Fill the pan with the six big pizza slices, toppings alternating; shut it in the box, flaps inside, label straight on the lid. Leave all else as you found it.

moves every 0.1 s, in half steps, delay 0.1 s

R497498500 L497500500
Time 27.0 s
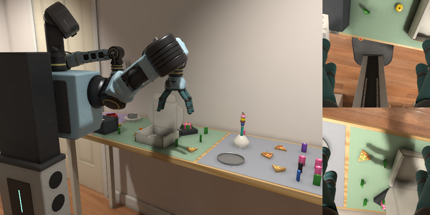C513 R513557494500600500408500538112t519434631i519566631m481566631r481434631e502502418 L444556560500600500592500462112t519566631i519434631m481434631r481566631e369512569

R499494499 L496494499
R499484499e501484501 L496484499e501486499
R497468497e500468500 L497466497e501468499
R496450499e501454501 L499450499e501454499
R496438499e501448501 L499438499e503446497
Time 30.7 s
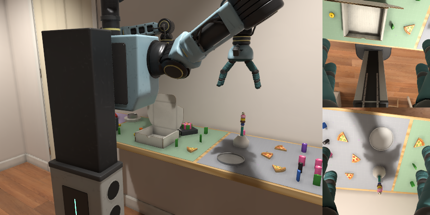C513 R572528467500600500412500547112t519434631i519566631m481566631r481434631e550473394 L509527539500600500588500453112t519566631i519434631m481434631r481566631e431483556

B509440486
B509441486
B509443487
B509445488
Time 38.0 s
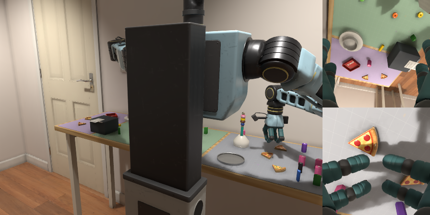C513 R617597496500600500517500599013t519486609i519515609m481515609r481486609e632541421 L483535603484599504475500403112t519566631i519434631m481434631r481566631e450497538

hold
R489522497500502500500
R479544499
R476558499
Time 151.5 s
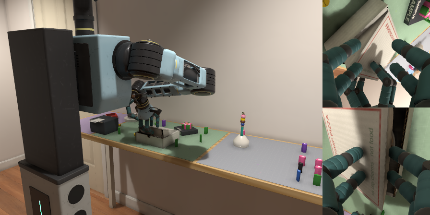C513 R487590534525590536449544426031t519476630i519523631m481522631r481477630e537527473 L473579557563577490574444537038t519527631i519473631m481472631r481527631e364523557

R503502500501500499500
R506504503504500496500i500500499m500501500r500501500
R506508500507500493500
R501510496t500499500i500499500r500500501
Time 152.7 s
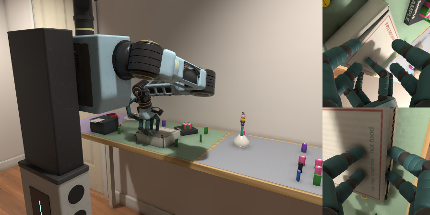C513 R487593532515597520445525420029t519477630i519522630m481522630r481475631e537528473 L473579557563577490574444537038t519527631i519473631m481472631r481527631e364523557

R497512494478500517500
R499510496482500513500t500500501i500501500m500501500r500502500
R499508496487500510500m500502500r500501500
Rt500499500
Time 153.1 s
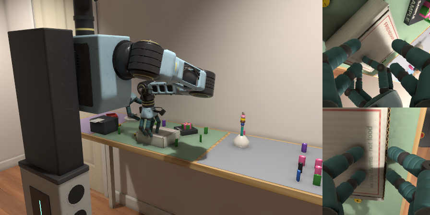C513 R486594531505600508444509418030t519476631i519522630m481522631r481477631e536529473 L473579557563577490574444537038t519527631i519473631m481472631r481527631e364523557

R499496496499500501500t500499500i500503501m500503501r500498501
R499486496t500499500
R500484497501500499500r500498500
Ri500501500m500501500r500499500
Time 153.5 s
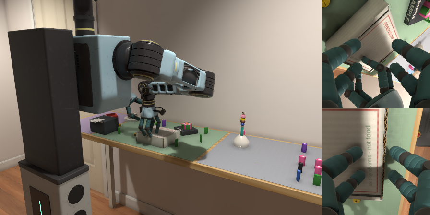C513 R486594531504600506444507418033t519475631i519524631m481524631r481476631e536529473 L473579557563577490574444537038t519527631i519473631m481472631r481527631e364523557

hold
R500498497
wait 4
R501498499
hold
hold
hold
R501486499
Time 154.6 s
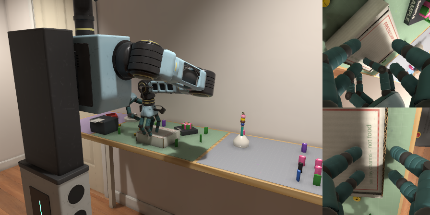C513 R486593531504600506444508418034t519475631i519525631m481525631r481475631e536528473 L473579557563577490574444537038t519527631i519473631m481472631r481527631e364523557

R500468497t500505500i500495500m500495500r500505500
R500446497499500501500
R500432497497500503500t500505500i500495500m500495500r500505500
R501436499492500506500i500497499m500497499r500503499
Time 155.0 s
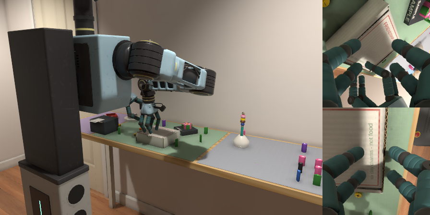C513 R486589531504600506444507418028t519478631i519522631m481522631r481478631e537527473 L473579557563577490574444537038t519527631i519473631m481472631r481527631e364523557

R501450499490500507500t500507498i500490497m500490497r500510497e501472510
R500468500492500506500t500503499i500495499m500495499r500505499e500480508
Rt500507498i500489497m500489497r500511497e499492504
Rt500498501i500503501m500503501r500496501
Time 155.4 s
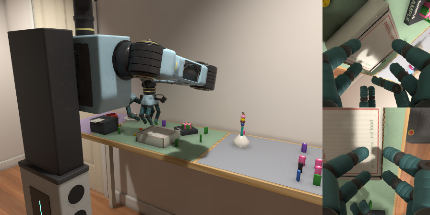C513 R486580531501600502443502418015t519484630i519515629m481515630r481485630e538522474 L473579557563577490574444537038t519527631i519473631m481472631r481527631e364523557

R500498497499500501500i500505502m500505502r500495502
hold
hold
B501497500
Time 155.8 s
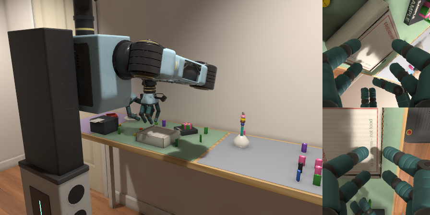C513 R486579531500600501443501418018t519483631i519517631m481517631r481483631e537522474 L473579557563577490574444537038t519527631i519473631m481472631r481527631e364523557

B504486500
B507472500
R510500493 B511459500
B513450500
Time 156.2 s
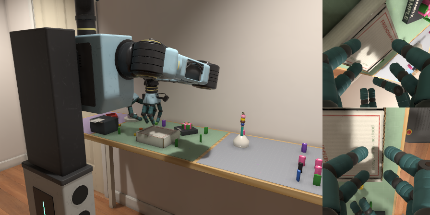C513 R490579530501600500444501417020t519482631i519518631m481518631r481482631e544522472 L478579556563577490574444537038t519527631i519473631m481472631r481527631e370523555

B515445501
B515445501
B514448501
B511455500
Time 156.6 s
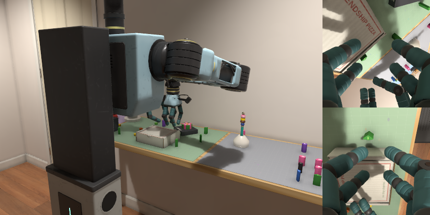C513 R515579521500600501444500417020t519482631i519518631m481518631r481482631e566522464 L503579547563577490574444537038t519527631i519473631m481472631r481527631e392523547

B509466500
B506480500
hold
hold
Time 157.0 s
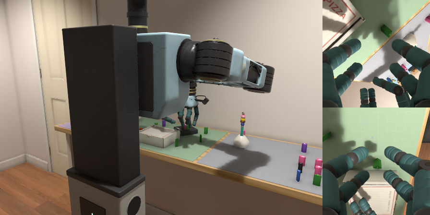C513 R531579515500600501444500417020t519482631i519518631m481518631r481482631e581522459 L518579541563577491574444537038t519527631i519473631m481472631r481527631e407523541

hold
hold
hold
hold
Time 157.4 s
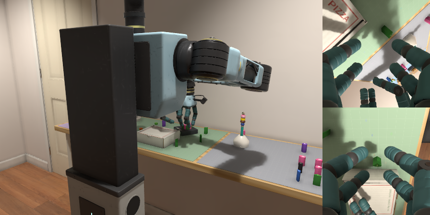C513 R529579516500600500444501417020t519482631i519518631m481518631r481482631e581522459 L516579542563577490574444537038t519527631i519473631m481472631r481527631e407523541

hold
hold
L490476516506492500500t500497500i500503500m500503500r500497500
L479452533510484501500t500495500i500506500m500511500r500495500
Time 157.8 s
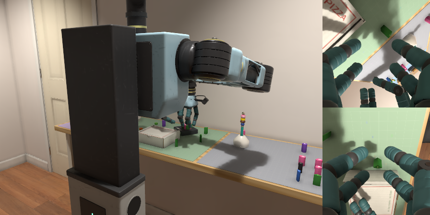C513 R530579516500600500444500417020t519482631i519518631m481518631r481482631e581522459 L517579542563577490574444537038t519527631i519473631m481472631r481527631e407523541

L447432551514476500500t500495500m500510500r500495500
L410426560517470500500t500495500i500506500m500505500r500494500
L375434562517470500500t500495500i500506500m500503500r500494500
L355446556517470500500t500499500i500502500r500498500
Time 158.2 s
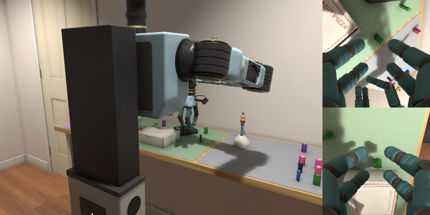C513 R530579516500600500444500417020t519482631i519518631m481518631r481482631e581522459 L510570550563577503569442542026t519521631i519479631m481481631r481522631e399518539

L342460549517472500500t500495499i500507498m500509498r500493498
L338472542516474498500t500499500i500501500m500501500r500499500
L335484537514476500500t500495499i500508498m500506498r500492498
L331492532514478500500t500500501i500499501m500497501r500500501e428430365
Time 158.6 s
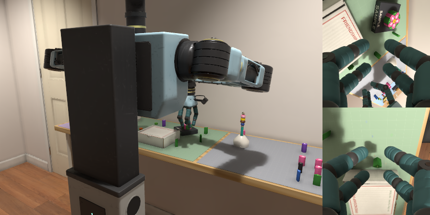C513 R529579516500600500444500417020t519482631i519518631m481518631r481482631e581522459 L485563559562576520562437547017t519517631i519484631m481486630r481517630e380506523

L329500528514478500500e445438365
L328506524513478498500t500501500e459452367
L329514520514478497500i500498500e471468373
L328522515514476497500m500499500r500501500e479494379
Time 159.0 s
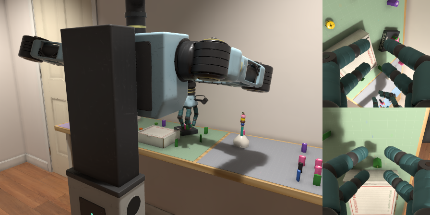C513 R529579516500600500444500417020t519482631i519518631m481518631r481482631e581522459 L457562565559573533555433549016t519517631i519484631m481484631r481516631e369495501

L329532511516476498500e485524384
L330542504516476498500e489552383
L337556494517474497500
L349572483517474494500
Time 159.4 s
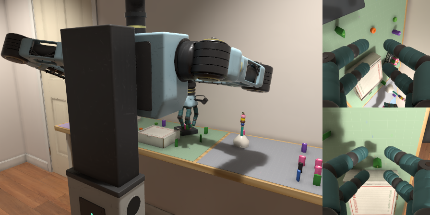C513 R529579516500600500444500417020t519482631i519518631m481518631r481482631e581522459 L429567568555569547547427550017t519517631i519483631m481483631r481517631e366497480

L373586473517474494500e515586411
L399594463517474494500e521578428
L435588461514478497500e519558449
L462574465510482499500e514536469
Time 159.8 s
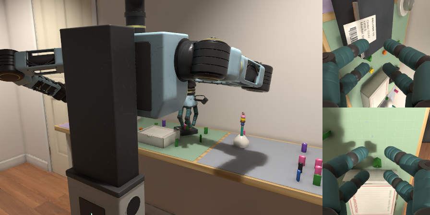C513 R529579516500600501444500417020t519482631i519518631m481518631r481482631e581522459 L406580566550561561536421549017t519517631i519483631m481483631r481517631e368512464

L480548475506490500500e506512486
hold
L496508493501498501500
hold
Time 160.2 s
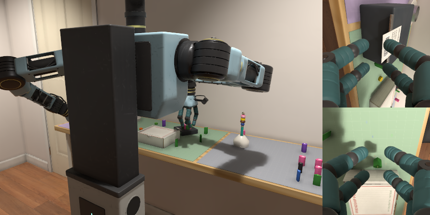C513 R529579516500600500444500417020t519482631i519518631m481518631r481482631e581522459 L401589561546557568531418548017t519517631i519483631m481483631r481517631e370516460

hold
hold
L510500510
L520504522e489496537
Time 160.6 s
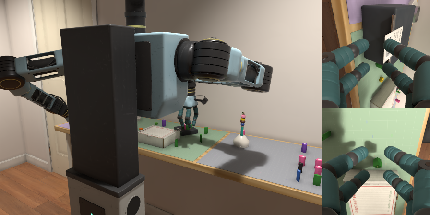C513 R529579516500600500444500417020t519482631i519518631m481518631r481482631e581522459 L401590561545557568532418548017t519517631i519483631m481483631r481517631e370516460

L526504531e486494548
L526502531e488494547
L521498527e492498537
L517498520e495500528
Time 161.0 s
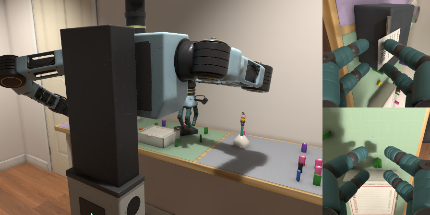C513 R529579516500600500444500417020t519482631i519518631m481518631r481482631e581522459 L405591567546557568532418548017t519517631i519483631m481483631r481517631e367515468

L511496511e496496518
L506498506
hold
hold
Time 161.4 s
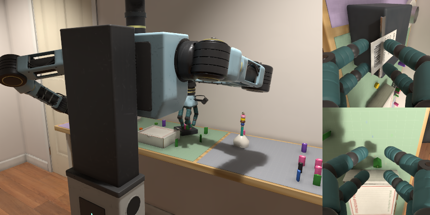C513 R529579516500600501444501417020t519482631i519518631m481518631r481482631e581522459 L406590569545557568532418548017t519517631i519483631m481483631r481517631e367515470

hold
Lt500496500i500505500m500505500r500495500
hold
Lt500496500m500505500r500495500
Lt500496500i500505500m500505500r500495500
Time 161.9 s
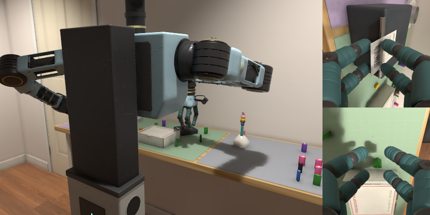C513 R529579516500600500444500417020t519482631i519518631m481518631r481482631e581522459 L406590569545557568532418548010t519513631i519487631m481487631r481513631e367515470

Lt500496500i500505500m500505500r500495500
Lt500496500i500505500m500505500r500495500
Lt500496500i500505500m500505500r500494500
Lt500496500i500505500m500505500r500498500
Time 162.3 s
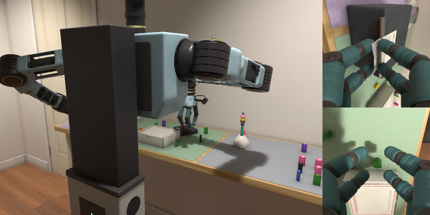C513 R529579516500600500444500417020t519482631i519518631m481518631r481482631e581522459 L406590569545557568532418548001t519509631i519492631m481492631r481508632e367515470

Lt500498499i500504498m500505498r500495498
Lt500493496i500512494m500513493r500486493
Lt500487493i500520488m500521488r500477487
Lt500485492i500521487m500522487r500476485
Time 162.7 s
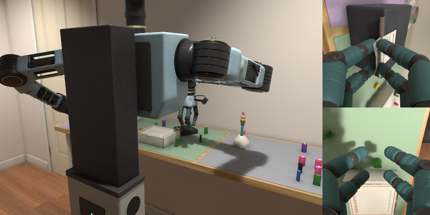C513 R529579516500600500444500417020t519482631i519518631m481518631r481482631e581522459 L406590569545557568532418548000t519507630i519495630m481494631r481507631e367515470

Lt500486493i500520488
L499496496m500520488
L499490496t500487493
L499482496
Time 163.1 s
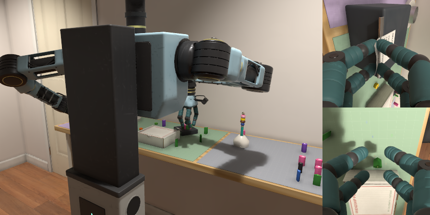C513 R530579516500600500444500417020t519482631i519518631m481518631r481482631e581522459 L406590569546557568532418548000t519507630i519495630m481495630r481506631e367515470

L499472496
L500464494
L501456496
L501450499
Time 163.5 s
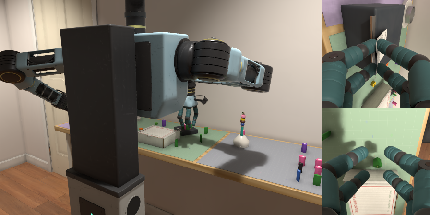C513 R529579516500600501444501417020t519482631i519518631m481518631r481482631e581522459 L406586569545557568532418548000t519506630i519495630m481495630r481506631e367511470

L501444499
L501442499
L503442497
L503458497
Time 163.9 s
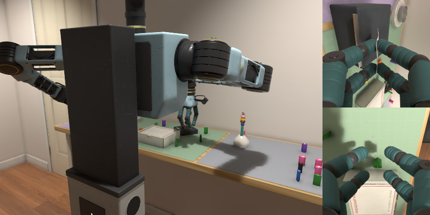C513 R529579516500600500444500417020t519482631i519518631m481518631r481482631e581522459 L406577569545558568532418548000t519506630i519495630m481495630r481506631e367504469

hold
L501490499
hold
hold
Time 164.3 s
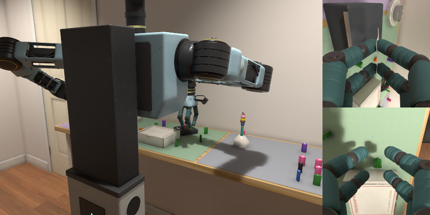C513 R529579516500600500444500417020t519482631i519518631m481518631r481482631e581522459 L406573569545557568532418548000t519506630i519495630m481495630r481506631e367500468

hold
hold
hold
L499496496
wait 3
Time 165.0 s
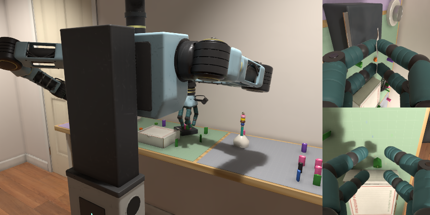C513 R529579516500600500444500417020t519482631i519518631m481518631r481482631e581522459 L406573569545557568532418548000t519506630i519495630m481495630r481506631e367500468

hold
R518470504
R537436511
R561394521
R577366525
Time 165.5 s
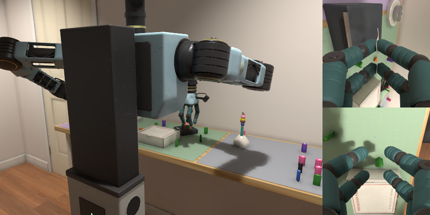C513 R532575517500600501444501417020t519482631i519518631m481518631r481482631e582521459 L406573569545557568532418548000t519506630i519495630m481495630r481506631e367500468

R584356529
R582362528
R572388523
R560416519e503450497
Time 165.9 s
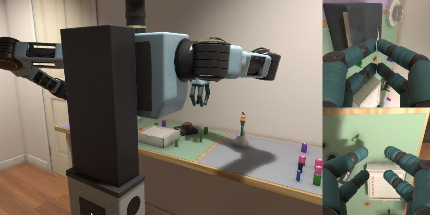C513 R545553522500600501444500417020t519482631i519518631m481518631r481482631e585510458 L406573569545557568532418548000t519506630i519495630m481495630r481506631e367500468

R538450510e501464499 Li500518489
hold
hold
hold
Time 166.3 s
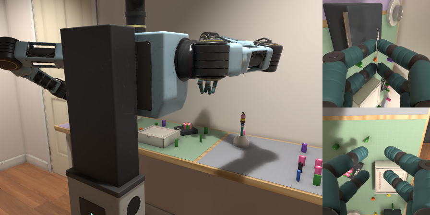C513 R552543524500600500444500417020t519482631i519518631m481518631r481482631e586504457 L406573569545557568532418548000t519506630i519495630m481495630r481506631e367500468

R501498499
hold
hold
R500500497 B499503500
B497512500
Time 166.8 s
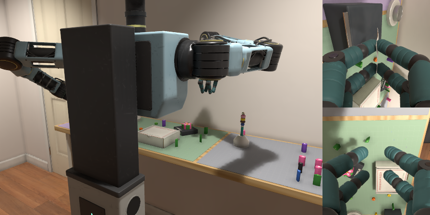C513 R552542525500600500444500417020t519482631i519518631m481518631r481482631e586503457 L406573569545557568532418548000t519506630i519495630m481495630r481506631e367500468

B493525500
B490536499
Lr500476485 B488545499
B486551500
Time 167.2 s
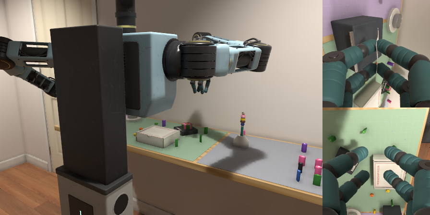C513 R541542528500600501443500418020t519482631i519518631m481518631r481482631e576503460 L395572573545557568532418548000t519506630i519495630m481495630r481506631e357500471

L500500500500502500500 B485553500
L501498499 B486550500
B488545499
B490536499
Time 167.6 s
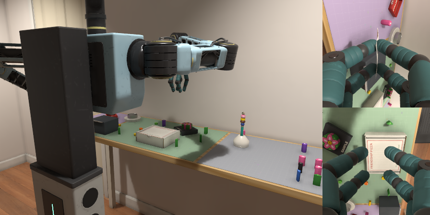C513 R517542536500600500444501417020t519482631i519518631m481518631r481482631e554503468 L371573581546557568532418548000t519506630i519495630m481495630r481506631e335500479

B493525500
B496513500
L506496494
hold
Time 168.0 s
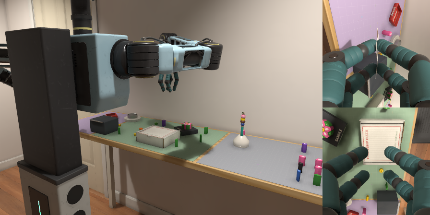C513 R508542539500600500443501418020t519482631i519518631m481518631r481482631e543504471 L362573584546557568532418547000t519506630i519495630m481495630r481506631e323500483

hold
hold
hold
hold
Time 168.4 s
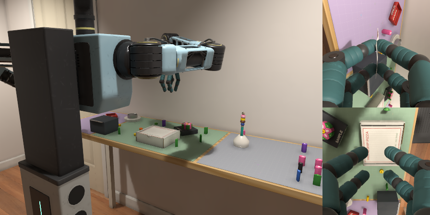C513 R510542539500600500443500418020t519482631i519518631m481518631r481482631e542503472 L363573584546557568532418547000t519506630i519495630m481495630r481506631e324500483

hold
hold
R500516506501474499500 L524500510
R493534518504446496500 L545502525
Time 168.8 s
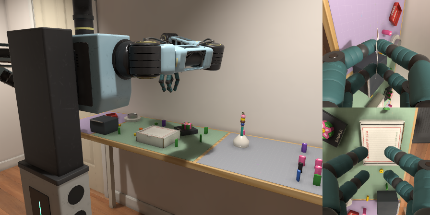C513 R509542539500600501444501417020t519482631i519518631m481518631r481482631e542503472 L363573584546557568532418547000t519506630i519495630m481495630r481506631e324500483

R486558534506408494500 L578506540
R485576547507382490500 L604508549
R485590552507364487500 L623508546i501518490m501520488r501476485
R483598554506358486500 L635506537
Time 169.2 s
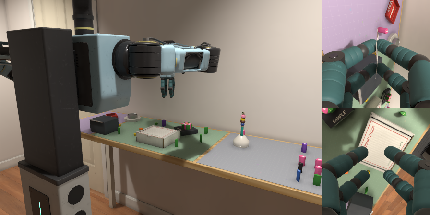C513 R507552545503600504492504400020t519482631i519518631m481518631r481482631e540506474 L376574591546558568533418547000t519506630i519495630m481495630r481506631e323498495

R485600550504362484500 L642506522
R485596544504374484500 L646506509
R488584535503396486500 L644506493
R490568527503420489500 L641506482
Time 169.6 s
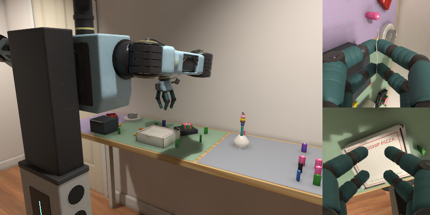C513 R505568554506599508563502422020t519482631i519518631m481518631r481482631e535512479 L399575595546557568533418547000t519506630i519495630m481495630r481506631e327494518

R496542516503450491500 L638504468
L635502459
R500506500 L633502448
L630502440
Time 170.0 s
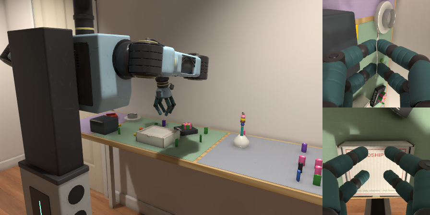C513 R504575557508599511582500443020t519482631i519518631m481518631r481482631e532514481 L422576591546557568532418547000t519506630i519495630m481495630r481506631e333502533

L627504431
L624504426e583588567
L620506421e597586564
L617506416
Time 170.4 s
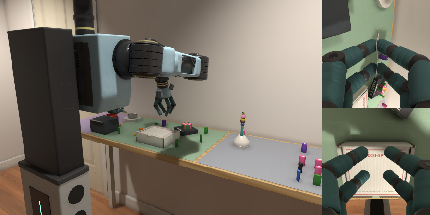C513 R504576557508599511582500443020t519482631i519518631m481518631r481482631e532515481 L443577580546558568532418548000t519506630i519495630m481495630r481506631e344517544

L615508411
L612510409
L610512406
L608512404
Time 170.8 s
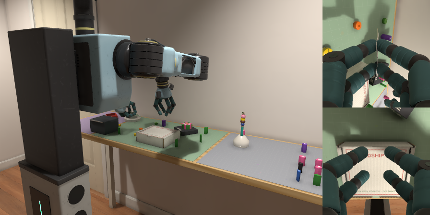C513 R504576557508599511582500443020t519482631i519518631m481518631r481482631e532515481 L461579566546557568532418547000t519506630i519495630m481495630r481506631e362531552

L607514403500502500500t499488494i501517491m501520488r501475484
L604516403
L600518407
L590518414
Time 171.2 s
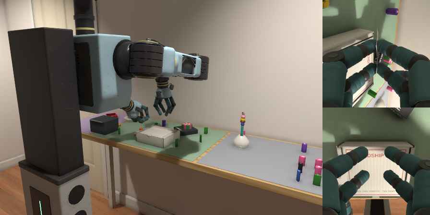C513 R504576557508599511582500443020t519482631i519518631m481518631r481482631e532515481 L479581551546557568533418547000t518506630i519495630m481495630r481506631e385544552

L572516430
L553512446
L532508467
L517502483
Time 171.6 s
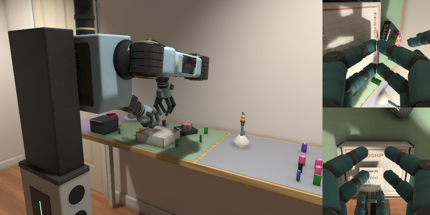C513 R504576557508599511582500443020t519482631i519518631m481518631r481482631e532515481 L491584540546557568533418547000t518506630i519495630m481495630r481506631e403552545

hold
hold
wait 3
L497500500
hold
